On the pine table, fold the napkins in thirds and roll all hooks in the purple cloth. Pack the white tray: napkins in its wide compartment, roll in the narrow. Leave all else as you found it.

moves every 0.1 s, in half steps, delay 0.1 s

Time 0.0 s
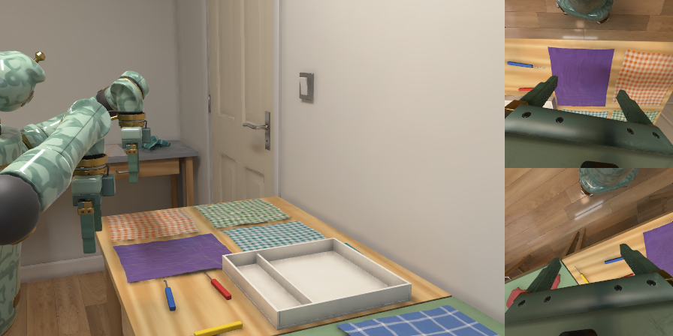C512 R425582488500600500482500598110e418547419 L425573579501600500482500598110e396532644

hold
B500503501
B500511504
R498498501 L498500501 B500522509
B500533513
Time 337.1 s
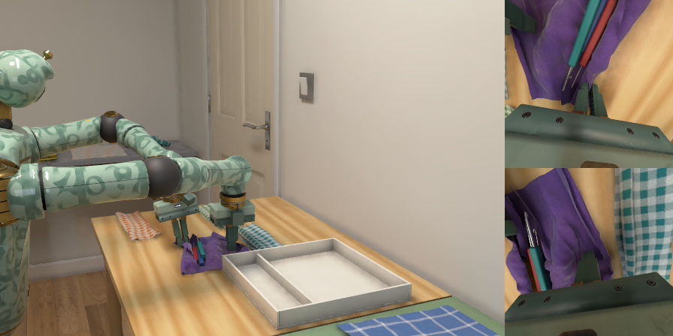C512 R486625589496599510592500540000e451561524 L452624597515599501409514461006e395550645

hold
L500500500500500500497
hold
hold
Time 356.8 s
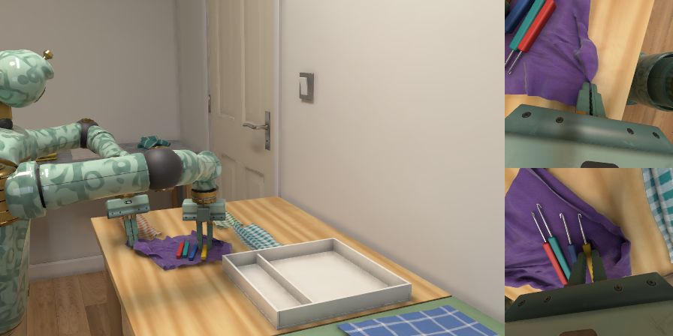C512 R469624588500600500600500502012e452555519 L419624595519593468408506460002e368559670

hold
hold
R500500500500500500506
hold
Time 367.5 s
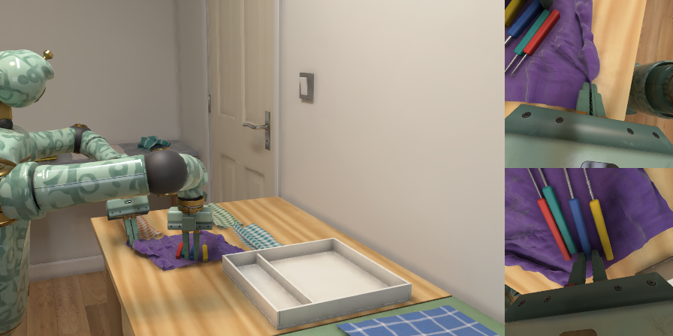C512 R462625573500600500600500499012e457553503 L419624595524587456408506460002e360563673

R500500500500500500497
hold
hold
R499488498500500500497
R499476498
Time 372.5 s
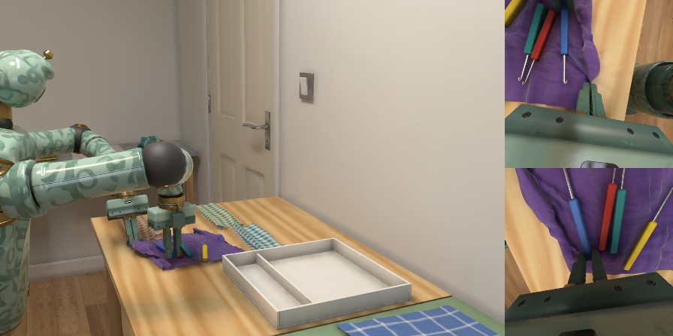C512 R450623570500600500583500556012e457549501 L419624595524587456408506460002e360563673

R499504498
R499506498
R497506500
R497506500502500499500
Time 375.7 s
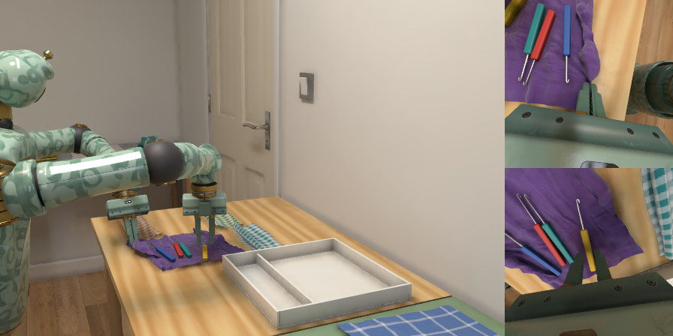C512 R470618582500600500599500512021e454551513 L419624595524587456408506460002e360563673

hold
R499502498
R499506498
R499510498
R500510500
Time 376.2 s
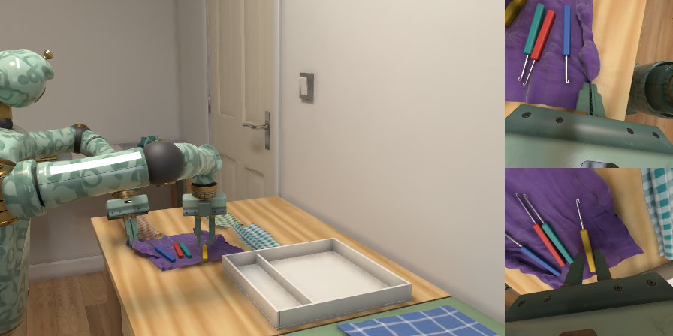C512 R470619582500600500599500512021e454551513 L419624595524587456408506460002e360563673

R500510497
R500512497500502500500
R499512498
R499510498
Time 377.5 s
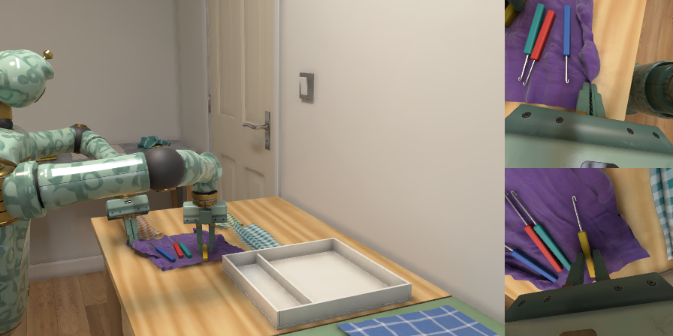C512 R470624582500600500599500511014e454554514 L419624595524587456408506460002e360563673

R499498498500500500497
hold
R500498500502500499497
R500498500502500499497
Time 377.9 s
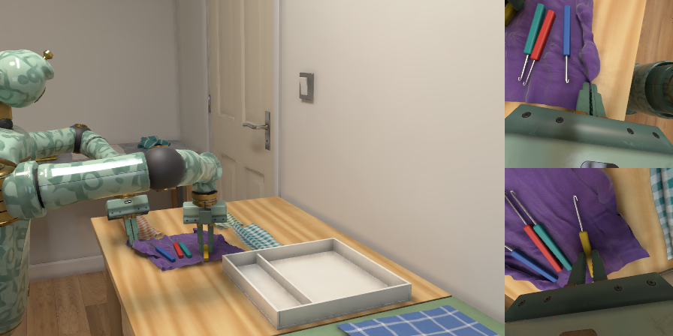C512 R470624582500600500599500511013e454554513 L419624595524587456408506460002e360563673

R499498498500500500497
hold
hold
R498488501
R497478500
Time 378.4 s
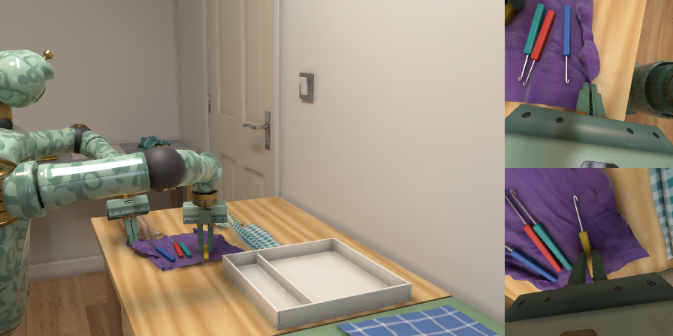C512 R470624582500600500599500511012e454553513 L419624595524587456408506460002e360563673

R496474498
R496478498
R496482498
R493486498
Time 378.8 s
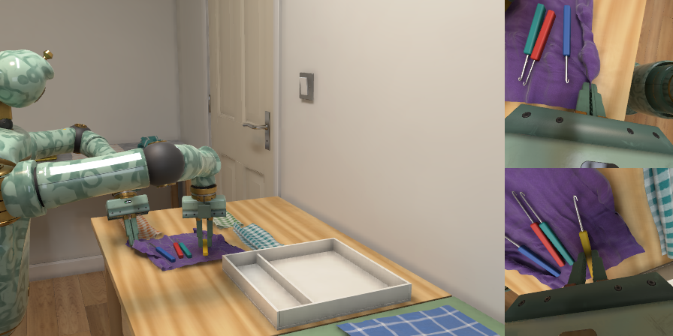C512 R469619582500600500599500511012e454551513 L419624595524587456408506460002e360563673

R488492497500496500500
R482498496500490500500
R472498496500482500500
R462498497500476500500
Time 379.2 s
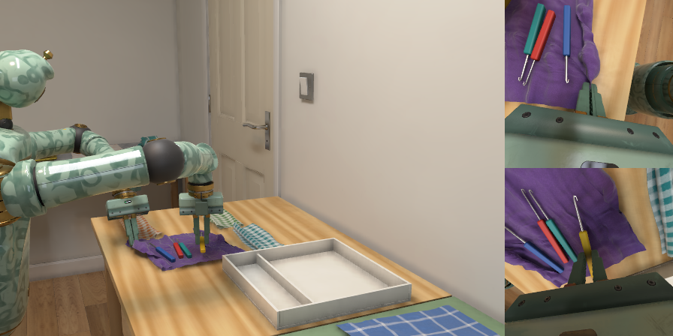C512 R466618581501600500599499516012e454549511 L419624595524587456408506460002e360563673

R455498497500470500500
R452498500500466500500
R452498500501466502500
R453498498501470502500
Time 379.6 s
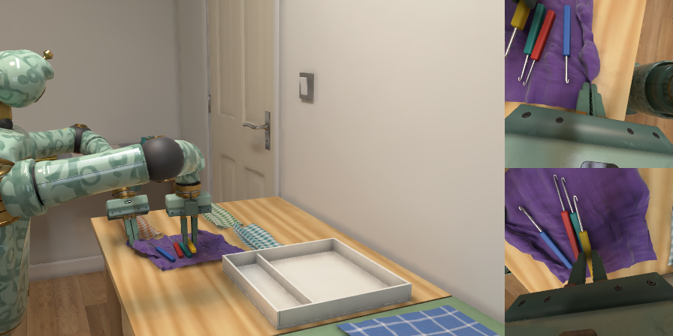C512 R457618581501600500593499538012e454548511 L419624595524587456408506460002e360563673

R462498497500476500500
R468500497500480500500
R476504498500486500500
R480508498498490501500
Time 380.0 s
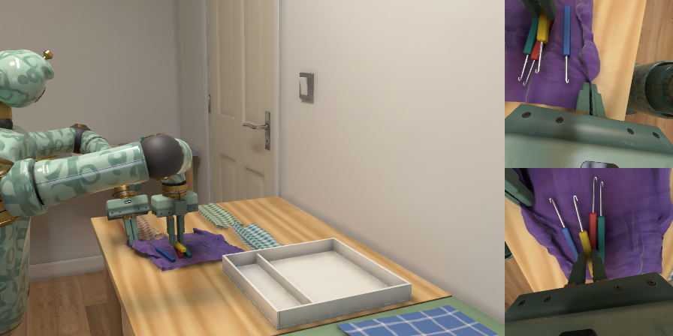C512 R449618581501600501585499553012e454547511 L419624595524587456408506460002e360563673

R486512498498494501500
R489514499500496500500
hold
R497502500
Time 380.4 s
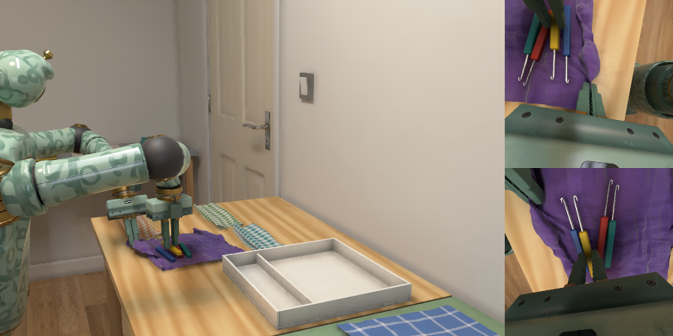C512 R447621580501600500582500557012e454548511 L419624595524587456408506460002e360563673

hold
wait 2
R499502498
R499506498
R499508498
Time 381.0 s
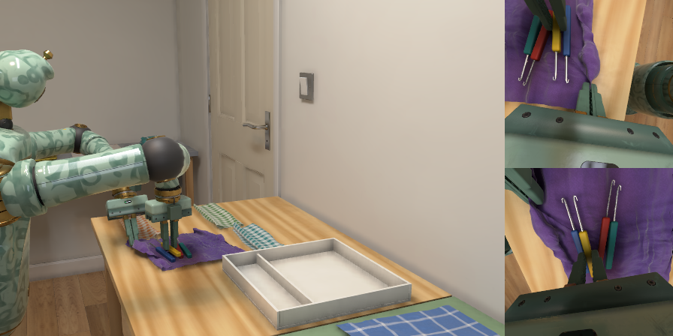C512 R447621580501600500582500557012e454549511 L419624595524587456408506460002e360563673

R500506500
hold
hold
R499500498
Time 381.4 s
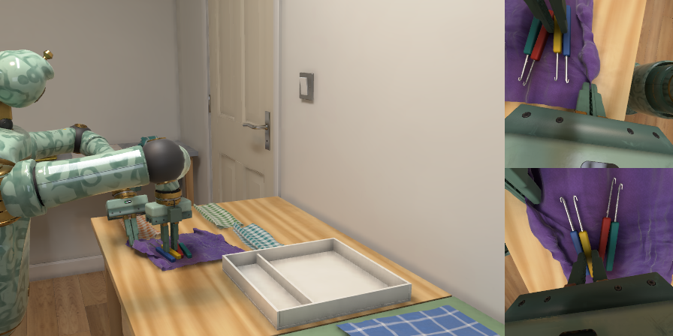C512 R447623580501600500582500557012e454550511 L419624595524587456408506460002e360563673

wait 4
R497498500
hold
R499498498500500500508
L499498498497500500500
R499498498500500500503 L499498498496500498500
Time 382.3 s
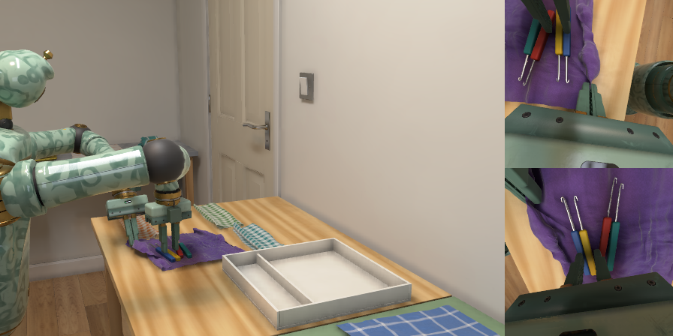C512 R447623580500600500582500557020e454550511 L419624595524586456408505460002e360564673

R498494501 L498498501496500498500
R500488500500500500503 L498498501495500496500
R499484498 L500500500493500498500
R500484500500500500503 L499500498492500496500
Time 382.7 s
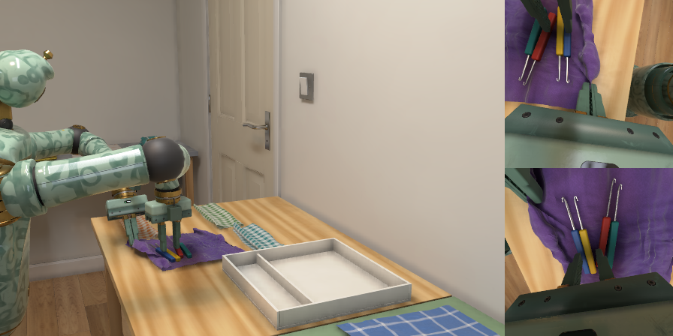C512 R447621580500600500582500557026e454548511 L419624595526584452408506460002e358565674

R502490506500504500500 L499498498492500496500
R505496514500508500503 L500498500492500496500
R510500523500516500500 L500498500489502496500
R514502532500522500503 L500498500488502494500
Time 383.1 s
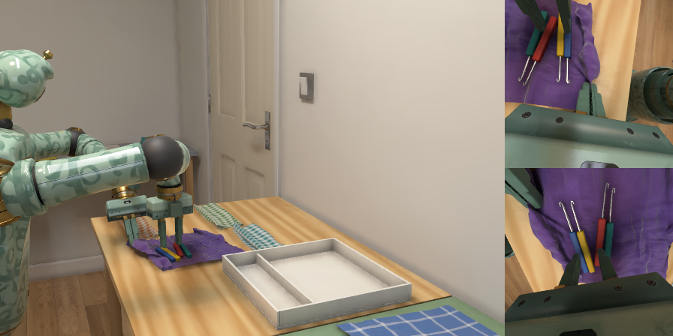C512 R448619583500600500586500551032e454548513 L419624595528580447408506460002e354567675

R516502541500528500500 L497498500488500494500
R517504542500530500500 L497500500489500496500
R512502529502520499500 L499498498492500496500
hold
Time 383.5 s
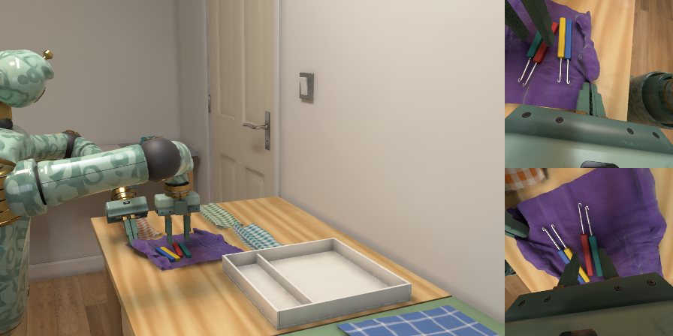C512 R451620591500600500594500535035e451551521 L419624595531575441408506460002e351569676

hold
hold
hold
R500500500
R500504500
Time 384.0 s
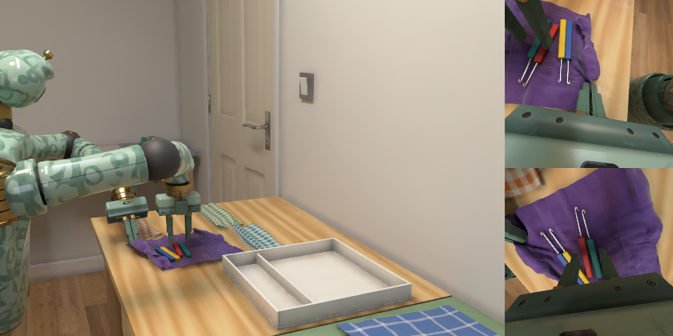C512 R452620591500600501594500534035e451551520 L419624595531574440409506460002e351569676

R499508498
R499510498
R500512500
R500512500
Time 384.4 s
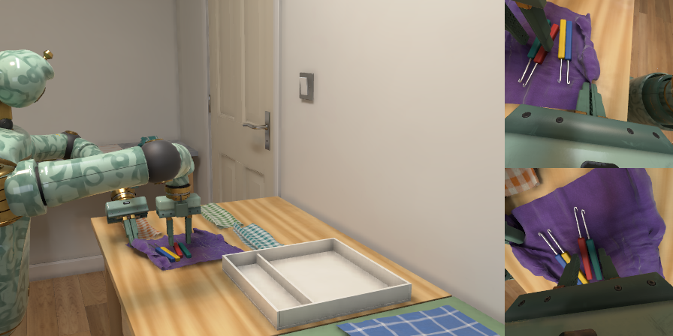C512 R452622591500600501594499535035e451552521 L419624595531574441408506460002e351569676

R499510498
R499510498
R499508498
hold
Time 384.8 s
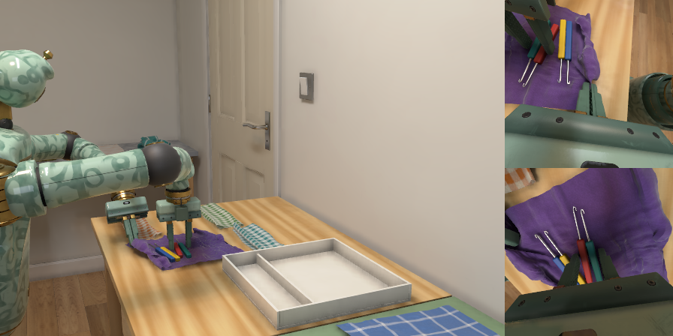C512 R452625591500600500594499534035e451553521 L419624595531574441408506460002e351569676

hold
R498498501500500500496
hold
R499498498500500500496
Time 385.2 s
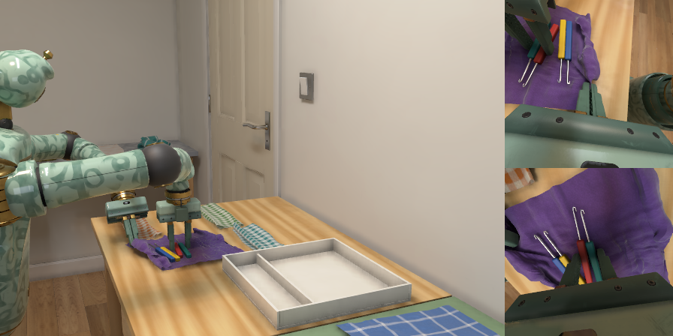C512 R452625591500600500594500535031e451554521 L419624595531574441408506460002e351569676

R499498498
R500498500500500500496
hold
R499498498500500500496
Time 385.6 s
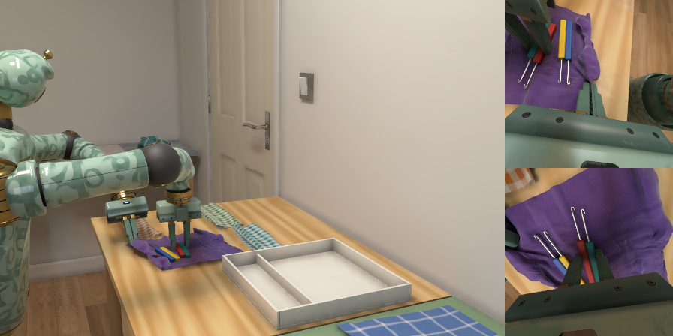C512 R452625591500600500594500535026e451553521 L419624595531574440408506460002e351569676

hold
R499498498500500500496
hold
hold
hold
hold
hold
hold
hold
hold
hold
hold
hold
hold
R500500500
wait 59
R499488498
R499480498
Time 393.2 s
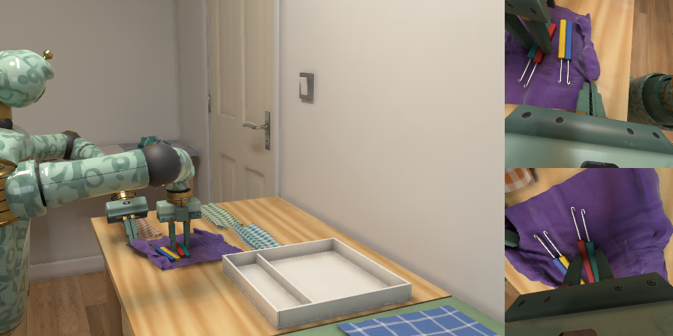C512 R452625591500600500594500535025e451553521 L419624595531574440408506460002e351569676

R499476498
R497480500
R497484500
R496488498
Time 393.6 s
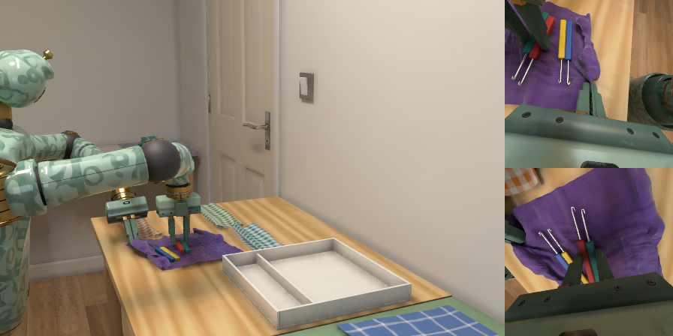C512 R452620591500600500594500534025e451551520 L419624595531574440408506460002e351569676

R494494495500496500500
R490496490500492500500
R482498483500486500500
R478498479500482500500
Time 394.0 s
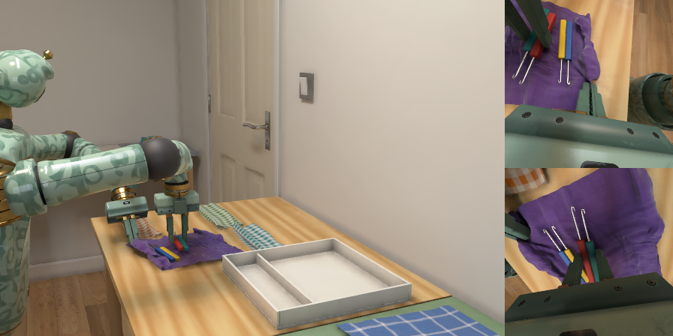C512 R450619589500600500592500538025e452549519 L419624595531574440408506460002e351569676

R476498476500480500500
R476498476500480500500
R481498479500482500500
R485498484500486500500
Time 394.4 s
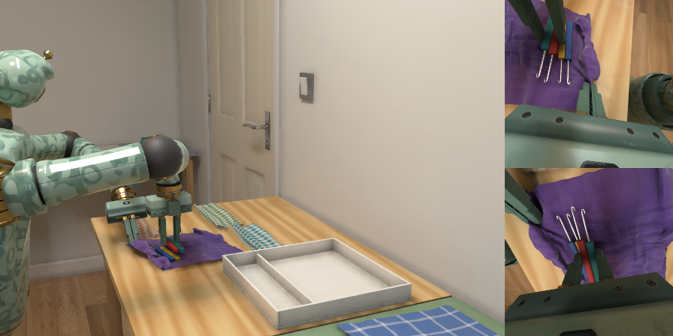C512 R445619585500600501586499551025e453548515 L419624595531574440408506460002e351569676

R489502489500490500500
R492504493500494500500
hold
hold
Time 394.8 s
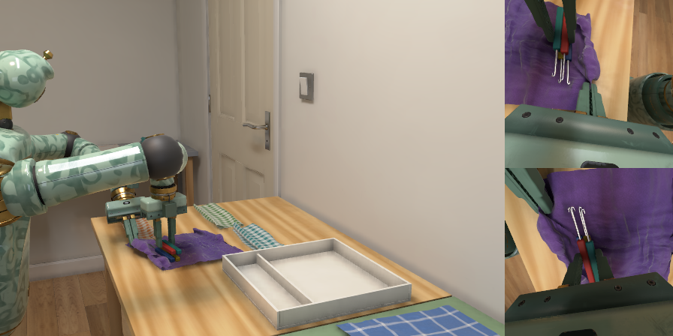C512 R443620583500600501582499557025e453548514 L419624595531574440408506460002e351569676

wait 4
R499500498
R499502498
R499504498
R500506500
